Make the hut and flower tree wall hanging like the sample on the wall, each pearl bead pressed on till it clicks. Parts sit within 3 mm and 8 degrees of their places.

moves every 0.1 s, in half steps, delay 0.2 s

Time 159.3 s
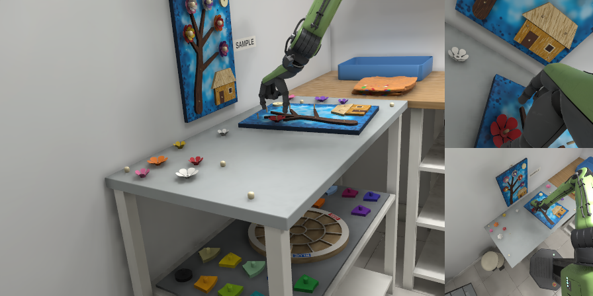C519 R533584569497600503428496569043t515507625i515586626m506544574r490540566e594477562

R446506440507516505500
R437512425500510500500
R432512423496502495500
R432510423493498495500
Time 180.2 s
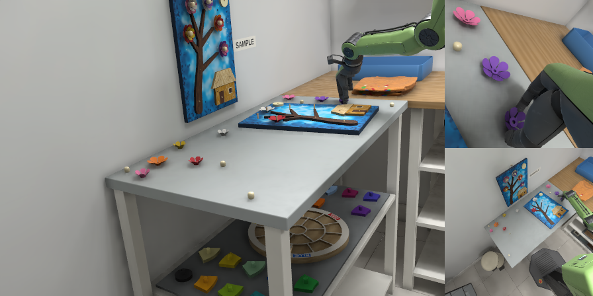C519 R600595621501600500503500600017t515524625i515569626m507544574r490540566e638533534

hold
hold
hold
Rr500500499
R498500500
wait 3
R500488498
R496476498500502500500t500501500
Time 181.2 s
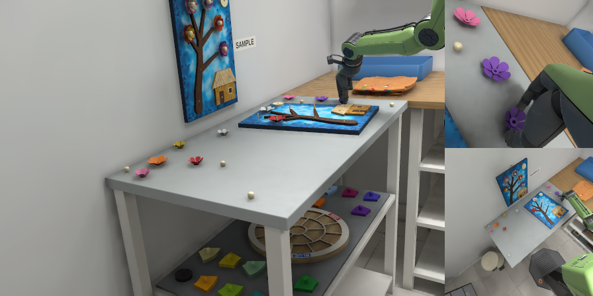C519 R600595621501600500503500600018t515523624i515569625m507544572r490540563e638533534

R482458501
R464448501500498502500
R440458500500488500500i500499500
R426476499500480500500
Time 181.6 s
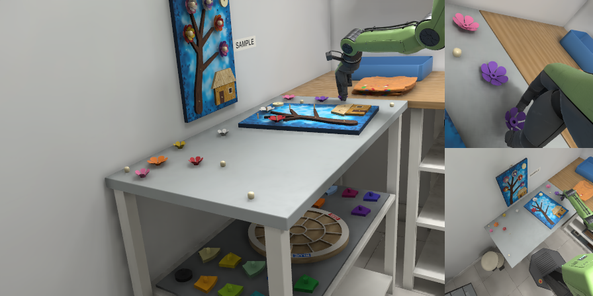C519 R599590621501600500504500600018t515523624i515569625m507544572r490540563e639533534

R418484499500474500500
R422486499500476500500
R452490498500484500500
R484496499
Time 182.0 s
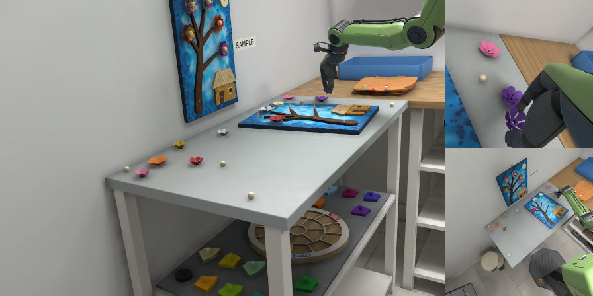C519 R584584621500600500491500600018t515523624i515569625m507544572r490540563e630531536

hold
hold
B500500501
R498500498 B500500510
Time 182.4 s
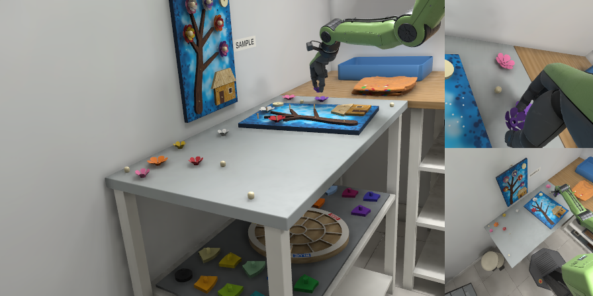C519 R578582620501600500484500599018t515523624i515569625m507544572r490540563e626530536

B500500527
R498500498 B500500546
R496500500 B500500558
R496500500 B500500562
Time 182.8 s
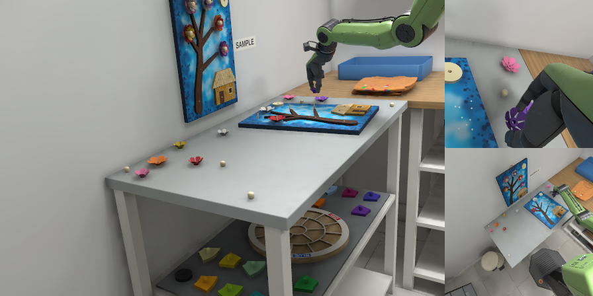C519 R572582619500600500481500598018t515523624i515569625m507544572r490540563e623530536

B500500559
B500500549
B500500533
B500500514
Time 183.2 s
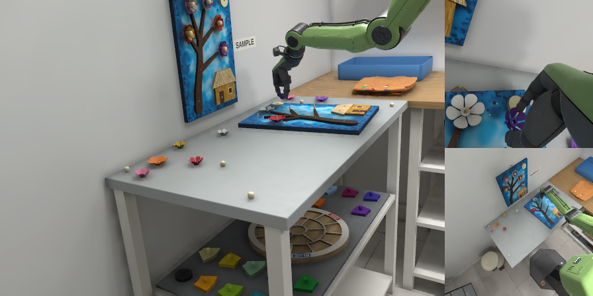C519 R544583609500600500466500594018t515523624i515569625m507544572r490540563e605530535

R504500501
hold
hold
hold
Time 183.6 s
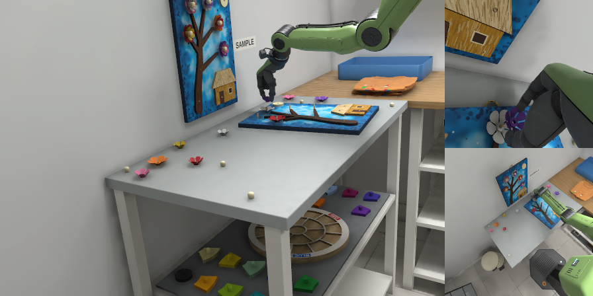C519 R531582602500600500458500591018t515523624i515569625m507544572r490540563e600530534

hold
R491510496500494498500
R485518494500490498500
R487518495500492498500
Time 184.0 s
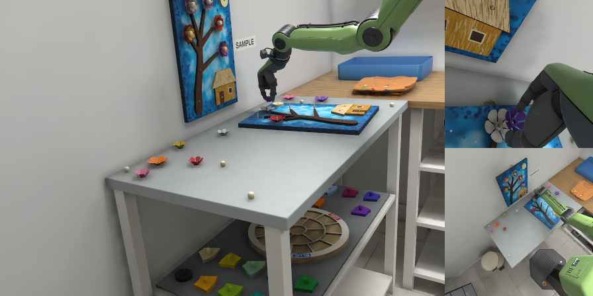C519 R532582602500600500458500591018t515523624i515569625m507544572r490540563e600530534

R494510499
R500504500
hold
hold
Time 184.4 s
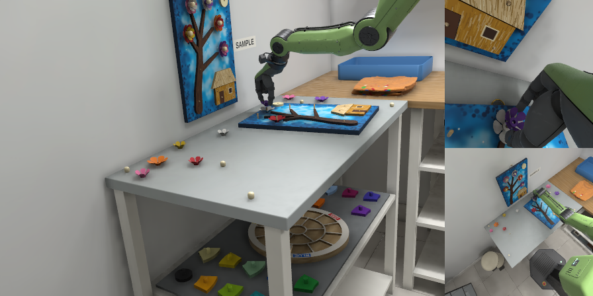C519 R529586602502600500454501589018t515523624i515569625m507544572r490540563e597529533

hold
R500504500
R500510500e498510500
R498514500e498516500
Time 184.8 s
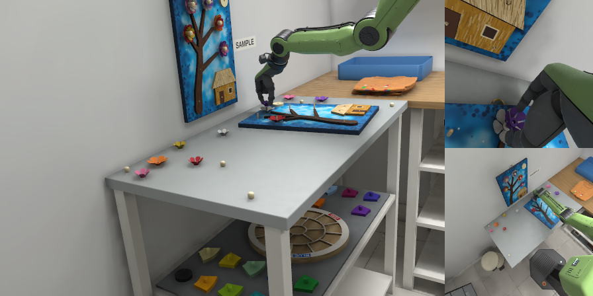C519 R529586602502600500454500589018t515523624i515569625m507544572r490540563e597530533

R498512500e500514500
hold
hold
hold
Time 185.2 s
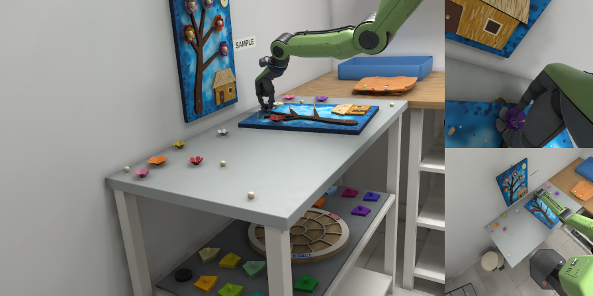C519 R529589602502600500454500589018t515524624i515569625m507544572r490540563e597532533

hold
Rt500499500i500501500
R500500500t500498500i500502500
Rt500496500i500503500
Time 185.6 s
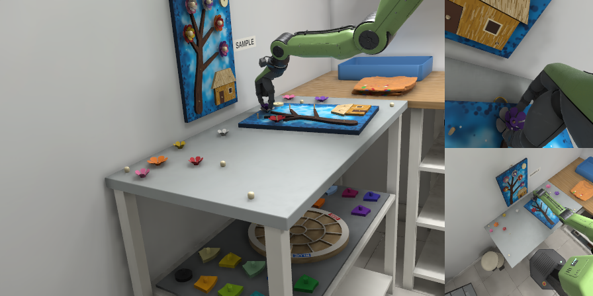C519 R529588602501600500454500589018t515524624i515569625m507544572r490540563e597532533

Rt500495500i500505500
Rt500494500i500506500m500500501r500500501
Ri500505500m500500502r500500502
Ri500503500
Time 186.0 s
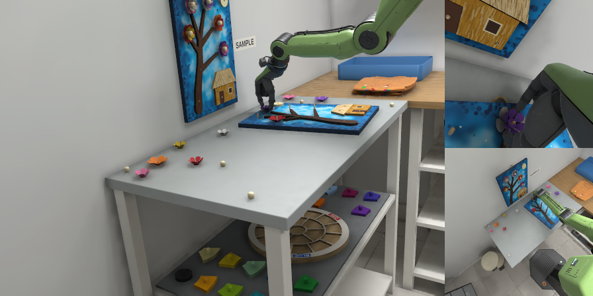C519 R529588602502600500454500589023t515520624i515572625m507544572r490540563e597532533

hold
Rm500500501r500500501
R500488500
R500472500500502500500i500501500
R514458520500510500500
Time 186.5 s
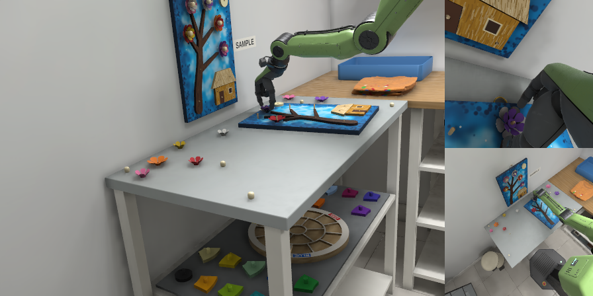C519 R529588602502600500454500589029t515516624i515577625m507544574r490540565e597532533

R532454549500520500500t500502500i500499500
R549464571500528500500t500509500i500490500
R561480582500530500500t500502500i500498500m500500499r500500499
R569488582500530500500m499500500r500500501
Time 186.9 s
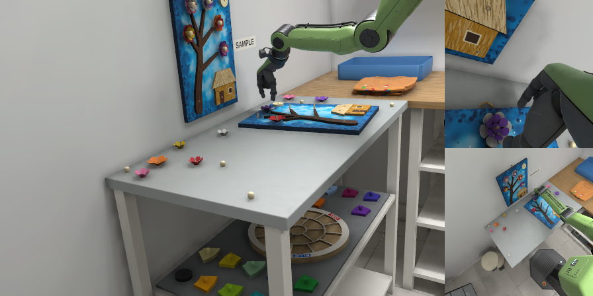C519 R531582605502600501458500591030t515516624i515578625m507544574r490540566e599530536

R574488579500532500500t500503500i500496500r500500501
R577486576500532502500t501504500i500496500m500500501
R578486572501530502500
R558488549501522502500t500501500r500500499
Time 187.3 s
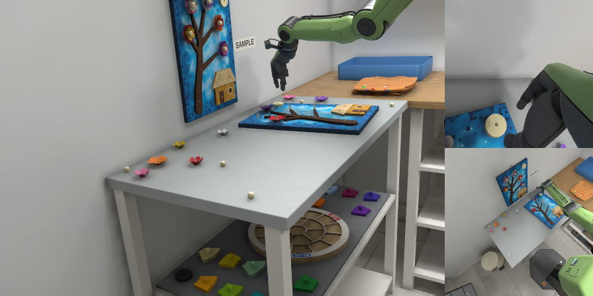C519 R546578623501600500482500598024t515519624i515574625m506544574r490540566e601523545

R528494521i500499500m500500499r500500498
Rt500503500i500497500m499500500r500500499
Rt500501500i500499500m500500499
Rm500500501r500500501
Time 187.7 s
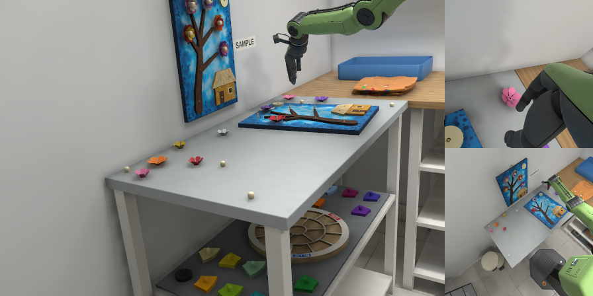C519 R557576634500600500498500600019t515523624i515571625m506544574r490540566e602517550

Rt500501500i500499500m501500500
Rt500499500i499500500m500500501 B500500498
Rt500501500i500499500m500500499r500500499 B500500490
Rt500502500i500499500m500500498r500500498 B500500479
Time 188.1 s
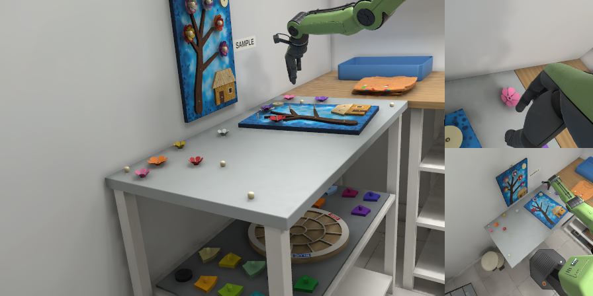C519 R557575634500600500498500600017t515524624i515570625m506543574r490540566e603517550

Rt500502500 B500500476
Ri500499500m500500498r500500498 B500500486
Rt500501500i500499500m500500501r500500501
Rt500499500m500500502r500500502
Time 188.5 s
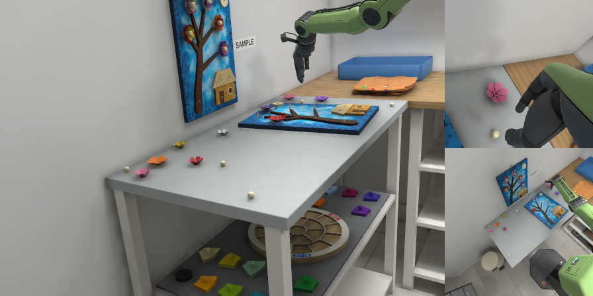C519 R567575637500600500503500600015t515526624i515568625m507543572r490540564e608517551

hold
hold
hold
R500500500
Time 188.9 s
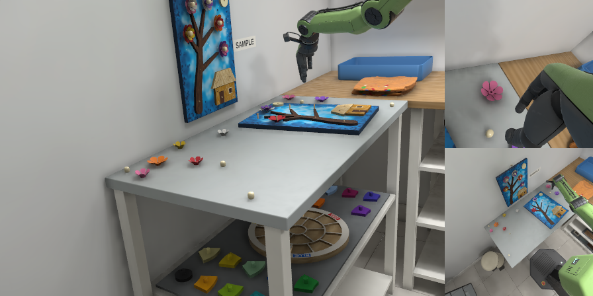C519 R568575637500600500503500600015t515526624i515568625m507543574r490540566e608517551

R498510500e500510500
R498526500e500528500
R500542500e500542500
R500546500e500546500
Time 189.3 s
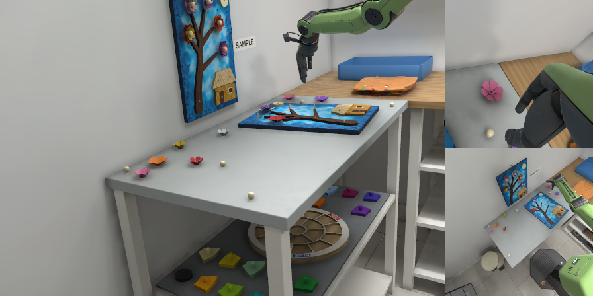C519 R568576637500600500503500600015t515525624i515568625m507543574r490540566e608518551

R500542500e500544500
R498528500e500532500
hold
hold
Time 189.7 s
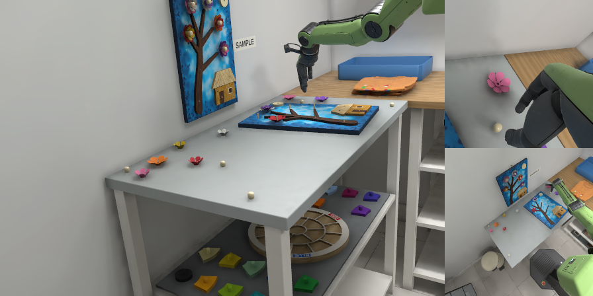C519 R568586637500600500503500600015t515525624i515568625m507543574r490540566e608527551

hold
hold
hold
R494518499500494500500
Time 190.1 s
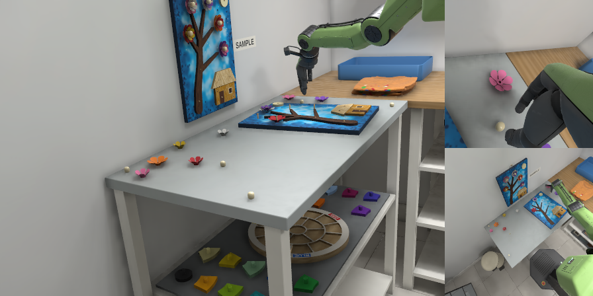C519 R568587637500600500503500600015t515525624i515568625m507543574r490540566e608529551

R488534498500490500500
R490536498500490500500
R496532499500492500500
R500524500500494500500
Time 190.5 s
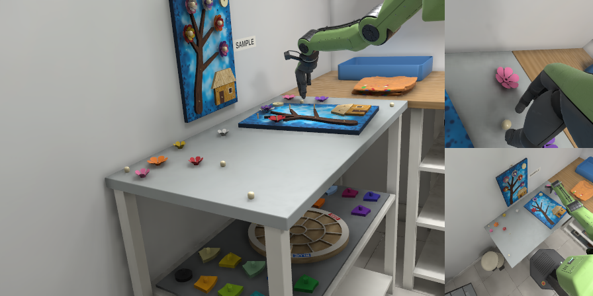C519 R567590637500600500500500600015t515525624i515568625m507543574r490540566e607528551

R500516500500496500500
hold
hold
R500500500
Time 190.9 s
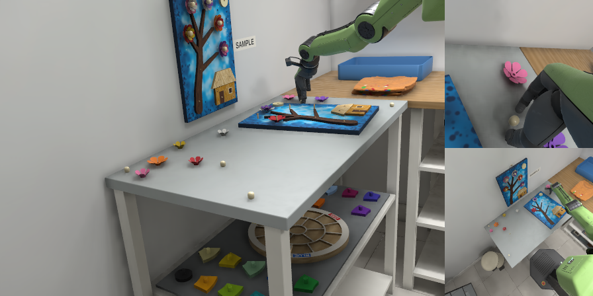C519 R566596637500600500495500600015t515525624i515568625m507543574r490540566e604527551

Rt500504500i500497500
Ri500496500
Rt500504500i500496500
Rt500504500i500496500
Ri500496500
Rt499503500i500495500
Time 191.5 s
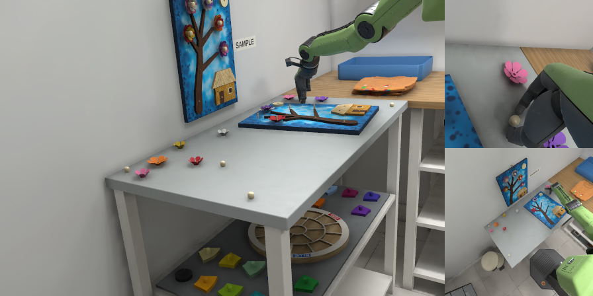C519 R566596637500600500495500600010t515529624i515564625m507543574r490540566e604526551

Rt499504500i500495500
Rt500504500i501495500
Rt500504500i501495500
Rt501502499i501496499
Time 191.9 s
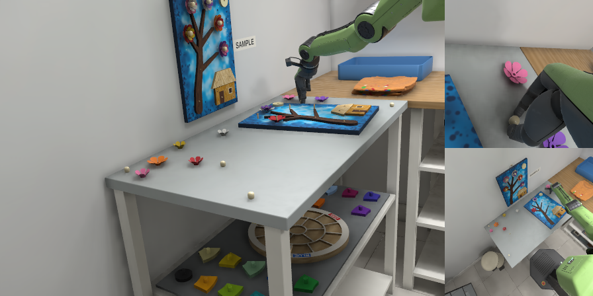C519 R566596637500600500495500600004t515533624i516560626m507543574r490540566e604526551

Rm500500498r500500498
Rm500500497r500500497
Rt500503499i500498499
Rm500500498
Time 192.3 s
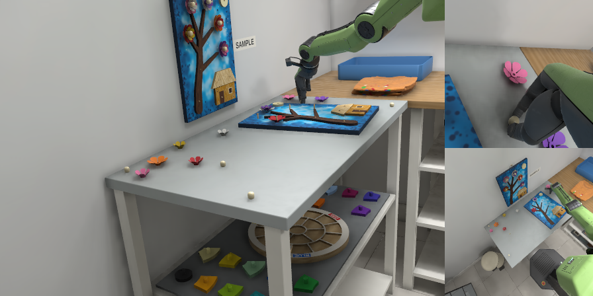C519 R566596637500600500495500600002t515533624i516558626m507543574r490540566e604526551

hold
R500498500
R500490500500502500500
R496474499500504500500
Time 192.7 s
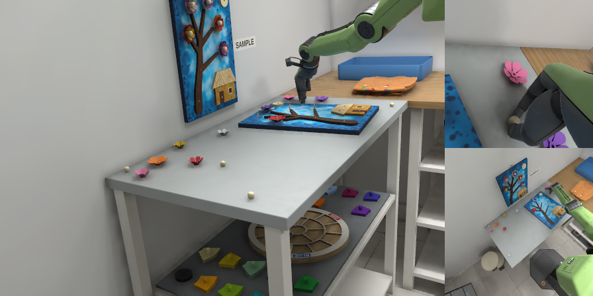C519 R566596637500600500495500600002t515533624i516558625m507544571r490540563e604526551

R482448489
R464430475500498498500
R443434457500490498500
R429450444498482498500
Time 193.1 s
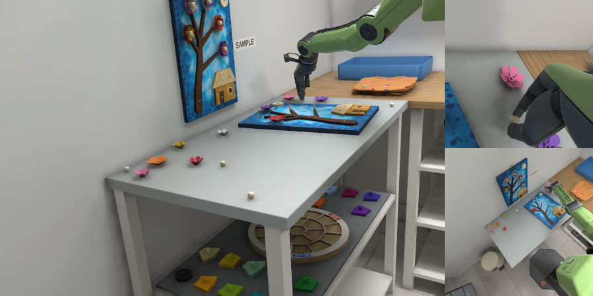C519 R565590636500600500497500600002t515533624i516558625m507544571r490540563e606528551

R425468433498476498500
R424480427500474500500
R426496424500472500500
R429506420498470500500
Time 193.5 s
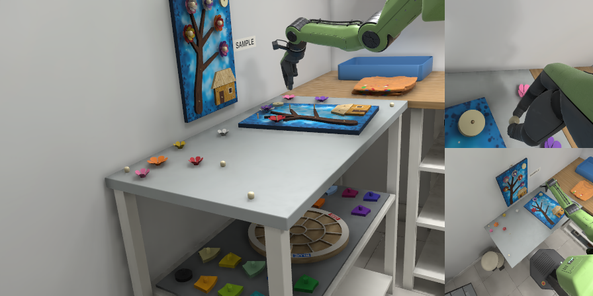C519 R551579625502600500485500599002t515533624i516558625m507544570r490540563e605533546

R431518420498472502500
R439526424499474504500
R460520452500484502500
R485508483
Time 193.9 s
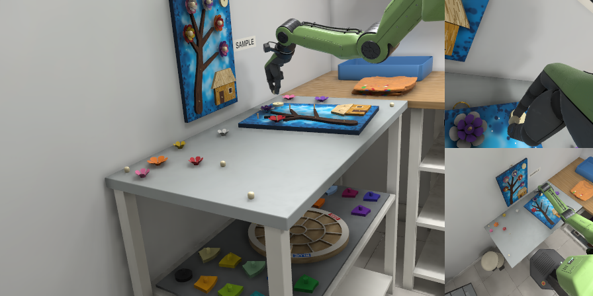C519 R538579611501600500467500594002t515533624i516558625m507544570r490540563e601540538

hold
R498500500500500500500
R496502497
R491512496500496500500
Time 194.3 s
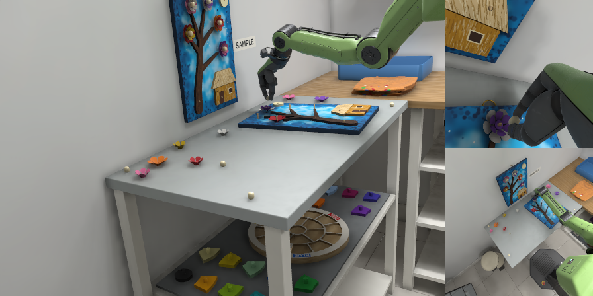C519 R532582603500600500458500591002t515533624i516558625m507544570r490540563e600542535

R487524496500494500500
R489522496
R496514497500498502500
R500506500
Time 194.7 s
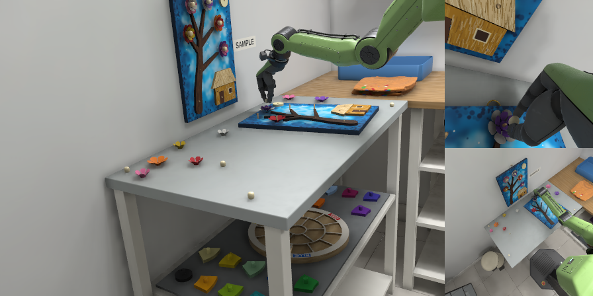C519 R530585602500600500456500590002t515533624i516558625m507544570r490540563e599542534

R500502500500500500500
R500500500
hold
hold
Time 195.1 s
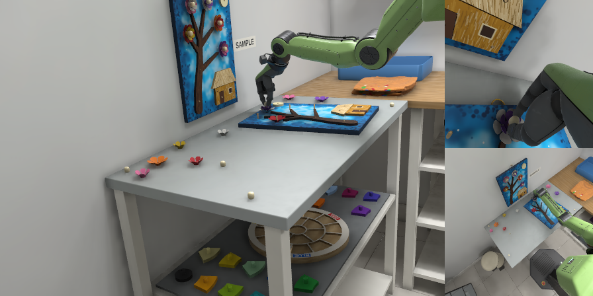C519 R529587602500600500455500589002t515533624i516558625m507544570r490540563e598542534

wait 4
R502498500
R502498502
hold
R500500500
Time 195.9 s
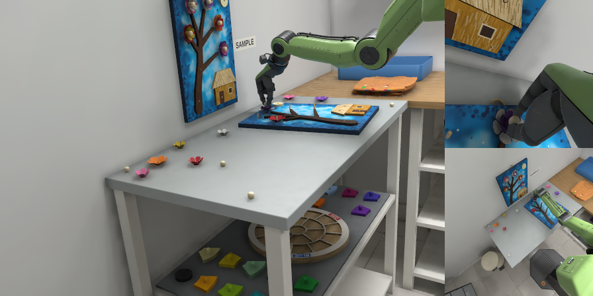C519 R530587602500600500455500589002t515533624i516558625m507544570r490540563e599542534

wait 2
R500502500
R500506500e500506500
R500508500e500510500
hold
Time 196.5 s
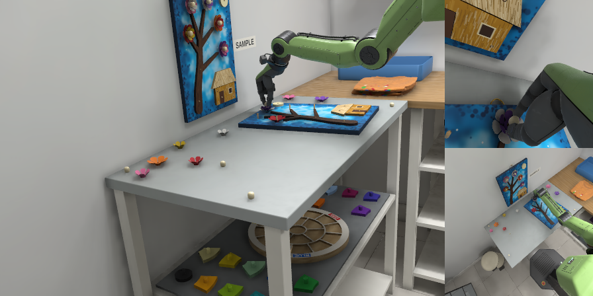C519 R530587602500600500455500589002t515533624i516558625m507544570r490540563e599542534

hold
hold
hold
Rr500501499
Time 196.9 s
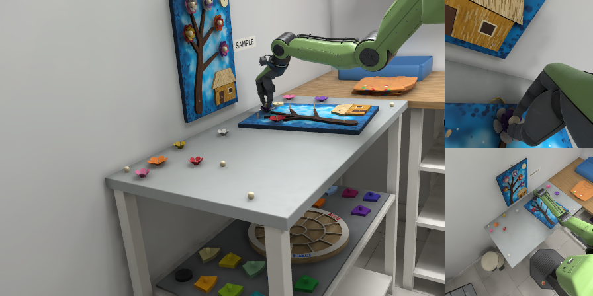C519 R530588602500600500455500589002t515533624i516558625m507544570r490540563e599543534

Rt500501500i500499500r500500499
Rt500499500i500501500r500499500
Rt500498500i500502500r500499501
Rt500498500
hold
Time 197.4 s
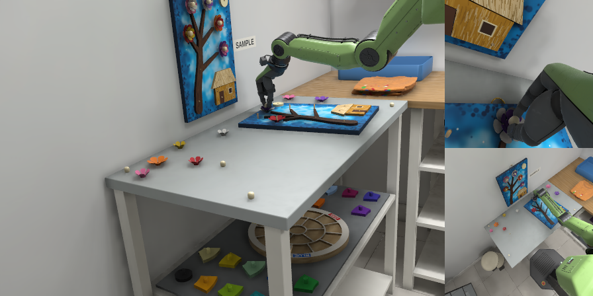C519 R530588602500600500455500589003t515533624i516559626m507544570r490540562e599543534

hold
R500498500t500495500i499505500
R498494500t500494500i499506500
R498486500500502500500i499506500
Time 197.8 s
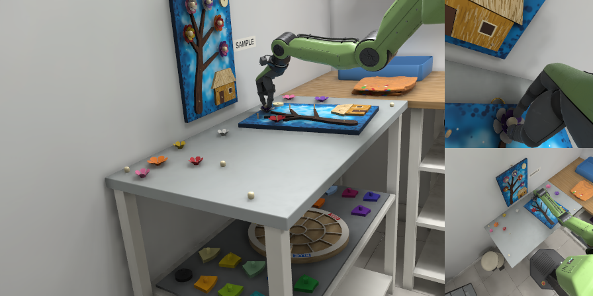C519 R530588602500600500455500589005t515531624i516560625m507544570r490540563e599543534

R500476498t500499500m500500501r500500501
R512470514500508500500t500502500i500501500m500500502r500500502
R528468538500516500500t500500501i500502500
R542480558500520500500t500491500i500510500m499500502
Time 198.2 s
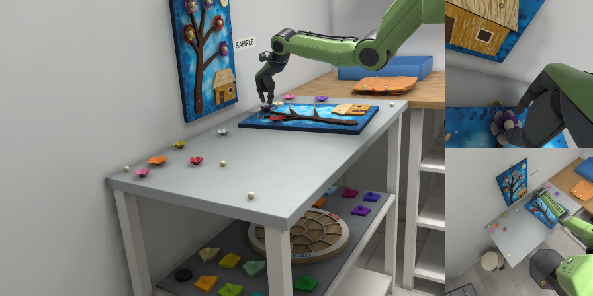C519 R530585602500600500456500590013t515526624i515566625m507544571r490540563e599543534

R551498566500522498500t500482500i500518500m499500502r500500501
R559510570500524500500t501482500i500517500
R561510566500524500500t500489500i500511500m500500501
R566508565500524500500t500495500
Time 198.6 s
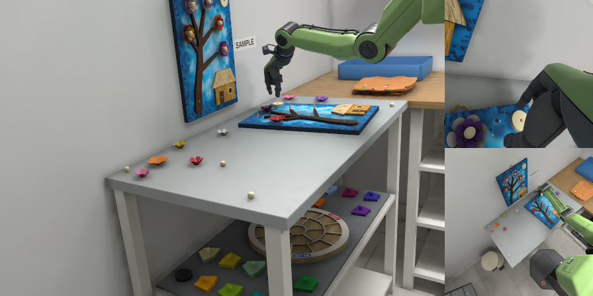C519 R539582615500600500471500596030t515515624i515579626m506543574r490540565e600539540

R566508561500524500500
R553506546502518500500
R527502521
hold
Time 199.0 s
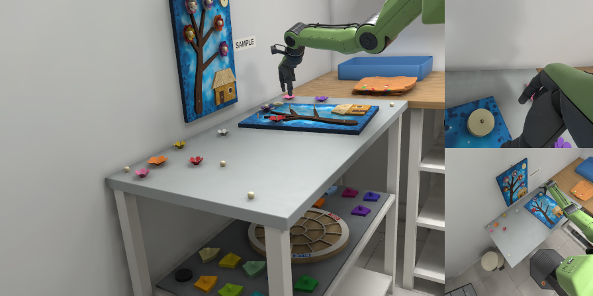C519 R551583627500600499486501599042t515508624i515586626m506543574r490540566e603533547

hold
hold
B500500494
B500500479
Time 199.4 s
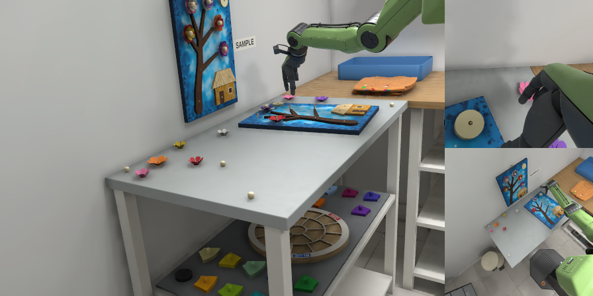C519 R554584629500600500489500599042t515507624i515586626m506543574r490540566e605533548

B500500461
R504500501 B500500450
B500500453
B500500466
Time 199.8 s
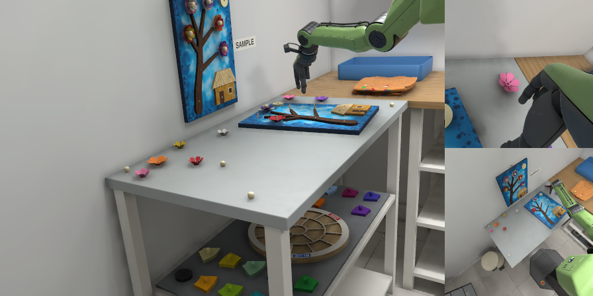C519 R565584633500600500495500600042t515507624i515586626m506543574r490540566e611533548

B500500485
R494498498
hold
hold
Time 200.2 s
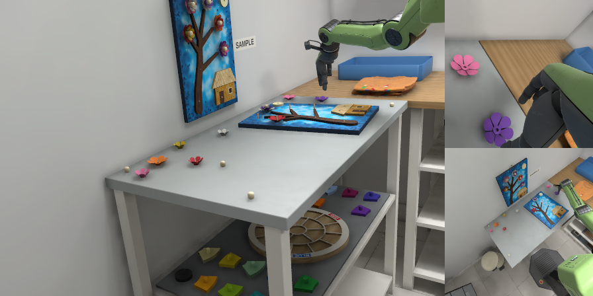C519 R585584638500600500505500600042t515507624i515586626m506543574r490540566e622533549

hold
hold
hold
R498526500500494498500
